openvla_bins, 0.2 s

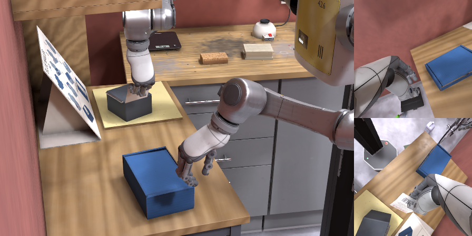R -111 -97 1669, -24 39 89, 30 90 -31, 0, tips 17 44 134, 25 55 135, 6 57 134, -12 51 131. L 50 130 1330, 7 75 65, 93 -29 24, 20, tips 16 -32 135, 25 -69 136, 6 -69 135, -11 -69 131. Base. Camera 911, -1 -88 -47

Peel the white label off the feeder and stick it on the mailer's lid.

134 137 113 128 102 115 0 128 128 128 128 128 128 128 128 128 128 128 128 125 126 128 123 153 140 46 128 128 128 128 129 128 128 128 128 128 129 128 128 128 128
